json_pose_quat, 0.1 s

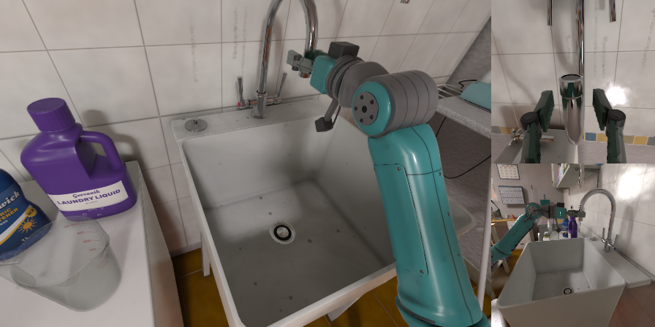R 895 -388 1078, 79 -60 -7, 61 80 0, 51. Camera 705 86 1222, 41 -62 -67, -80 -60 6
{"arm": {"position": [0.895, -0.388, 1.078], "rotation": [0.647, 0.234, 0.692, -0.218], "gripper": 0.051}}

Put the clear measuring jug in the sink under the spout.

{"arm": {"position": [0.888, -0.382, 1.078], "rotation": [0.647, 0.233, 0.693, -0.217]}}
